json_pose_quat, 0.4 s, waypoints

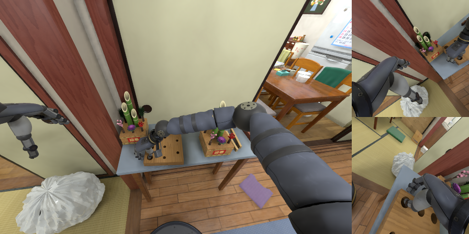R 464 146 41, 0 0 -100, 1 100 0, 22, tips 15 29 124, 23 65 125, 6 66 126, -10 40 66, -22 39 59. L 377 360 331, 0 0 -100, -100 0 0, 96, tips 15 12 123, 21 -106 124, 4 -106 125, -13 -107 122, -28 -104 102. Camera 144 11 602, 74 -4 -67, -5 -100 1
{"right": {"position": [0.464, 0.146, 0.041], "rotation": [0.000, 0.003, 1.000, -0.002], "gripper": 0.022, "thumb": [0.015, 0.029, 0.124], "index": [0.023, 0.065, 0.125], "middle": [0.006, 0.066, 0.126], "ring": [-0.010, 0.040, 0.066], "little": [-0.022, 0.039, 0.059]}, "left": {"position": [0.377, 0.360, 0.331], "rotation": [0.000, 0.707, -0.707, -0.001], "gripper": 0.096, "thumb": [0.015, 0.012, 0.123], "index": [0.021, -0.106, 0.124], "middle": [0.004, -0.106, 0.125], "ring": [-0.013, -0.107, 0.122], "little": [-0.028, -0.104, 0.102]}}

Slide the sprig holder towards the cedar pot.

{"right": {"position": [0.464, 0.146, 0.032], "thumb": [0.015, 0.028, 0.124], "index": [0.023, 0.066, 0.125], "middle": [0.006, 0.065, 0.126], "little": [-0.021, 0.039, 0.059]}}
